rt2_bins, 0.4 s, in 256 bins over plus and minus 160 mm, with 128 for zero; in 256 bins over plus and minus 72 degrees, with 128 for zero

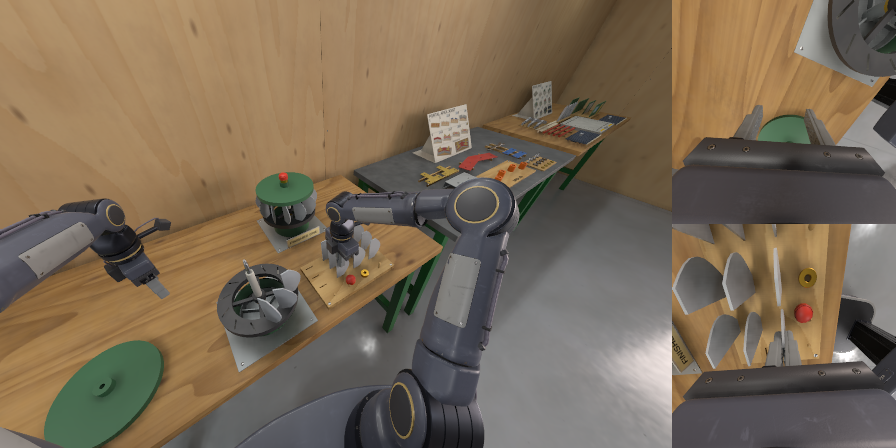R 485 -208 91, 0 0 -100, -97 -25 0, 3. L 513 284 177, 0 -1 -100, -86 -51 1, 60. Base. Camera 52 -30 672, 70 -26 -66, -35 -94 0

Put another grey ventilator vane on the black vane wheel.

0 128 128 129 128 128 128 255 128 128 128 128 128 128 116 128 128 128
